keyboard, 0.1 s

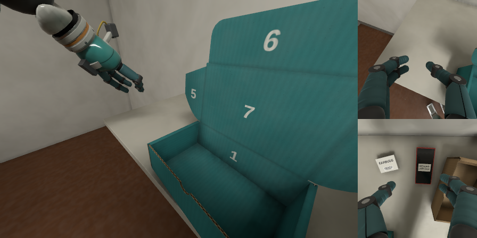R 605 112 279, 5 100 8, 75 2 -67, 92, tips 0 -55 145, 12 54 147, -12 54 147. L -138 95 356, 28 74 61, 90 1 -43, 35, tips 0 27 146, 12 -26 147, -12 -25 147. Base. Head 0 30. Camera 1059, 0 50 87, 100 0 0

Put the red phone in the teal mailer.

R> d5 f6 k1 e1 j1
